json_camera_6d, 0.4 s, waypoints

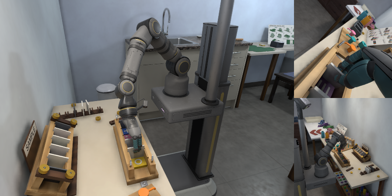R -39 181 692, 0 92 40, 28 38 -88, 1, tips 12 32 104, 20 46 105, 5 46 105. Base. Camera 540, 1 -90 -44
{"arm": {"position": [-0.039, 0.181, 0.692], "rotation": [0.961, -0.114, 0.253, 0.277, 0.384, -0.881], "gripper": 0.001, "thumb": [0.012, 0.032, 0.104], "index": [0.020, 0.046, 0.105], "middle": [0.005, 0.046, 0.105]}, "base": [0.000, 0.000, 0.000]}

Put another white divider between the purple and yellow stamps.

{"arm": {"position": [-0.039, 0.182, 0.692], "rotation": [0.961, -0.114, 0.253, 0.277, 0.384, -0.881], "gripper": 0.014, "thumb": [0.012, 0.026, 0.104], "index": [0.020, 0.053, 0.105], "middle": [0.005, 0.053, 0.105]}, "base": [0.000, 0.000, 0.000]}
